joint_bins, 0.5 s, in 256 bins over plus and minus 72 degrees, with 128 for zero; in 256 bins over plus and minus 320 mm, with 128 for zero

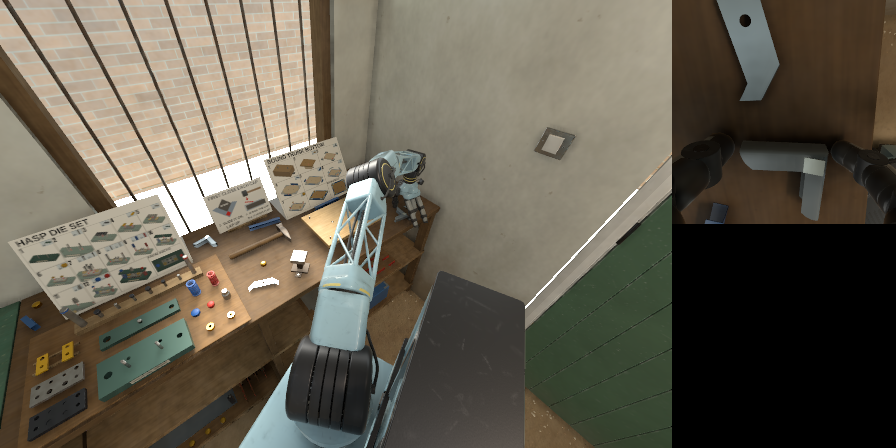R joints 71 74 -34 45 34 69 116, 170 -912 23, 0 1 -100, -85 53 1, 85, tips 0 -56 176, 30 124 157, 0 52 178, -30 124 157. Torso joints 468. Base. Head -61 42. Camera -20 130 846, 36 -65 -67, -88 -48 0

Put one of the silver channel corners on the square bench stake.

128 128 128 128 128 128 128 97 128 131 128 128 126 130 128 124 128 128 126 130 128 128 128 128 128 128
